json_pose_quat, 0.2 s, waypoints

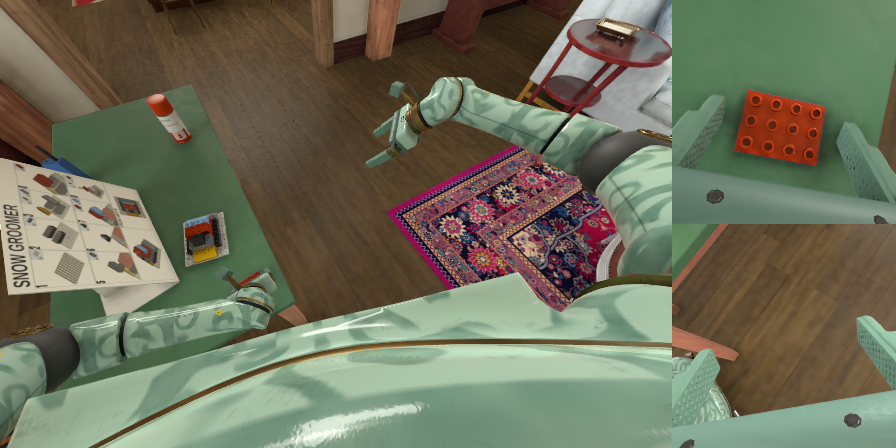R 567 -235 224, 30 57 -76, 89 -46 0, 110. L 341 177 17, 54 23 -81, 39 -92 0, 90. Base. Camera 113 -15 686, 47 -11 -88, -23 -97 0
{"right": {"position": [0.567, -0.235, 0.224], "rotation": [0.177, -0.803, -0.487, -0.294], "gripper": 0.110}, "left": {"position": [0.341, 0.177, 0.017], "rotation": [0.060, -0.933, -0.189, -0.301], "gripper": 0.090}, "base": [0.000, 0.000, 0.000]}

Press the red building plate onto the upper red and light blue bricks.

{"left": {"position": [0.342, 0.177, 0.017], "gripper": 0.050}}
